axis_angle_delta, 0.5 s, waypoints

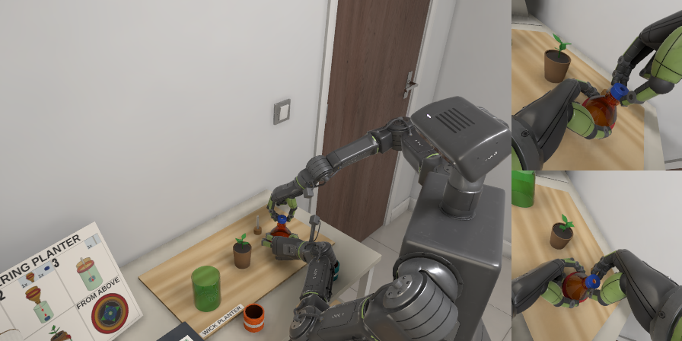R 503 -232 121, 0 -1 -100, 97 25 0, 24, tips 15 25 124, 23 65 125, 6 63 124, -10 43 56, -22 42 51. L 498 -222 46, 45 -77 -46, -86 -51 2, 70, tips 17 -6 125, 24 -87 126, 6 -94 126, -9 -40 58, -21 -40 53. Base. Camera 58 805 982, 40 -76 -52, -88 -47 1

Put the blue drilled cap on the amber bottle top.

right position: 0.0 0.0 -0.6; rotation: 0.02 0.01 -1.00 8.1; gripper: 0.9; thumb: 0.1 1.6 -0.4; index: -0.1 -0.8 -0.2; middle: 0.0 -0.8 -0.3; ring: 0.0 0.0 0.0; little: 0.1 -0.1 0.1
left position: 0.0 0.0 0.0; rotation: 0.75 -0.66 -0.02 0.1; gripper: 5.5; thumb: -0.2 -1.1 0.0; index: 0.0 0.3 0.0; middle: 0.0 0.6 0.0; ring: -0.1 -0.2 -0.2; little: 0.0 -0.1 -0.2
base: 0.0 0.0 0.0
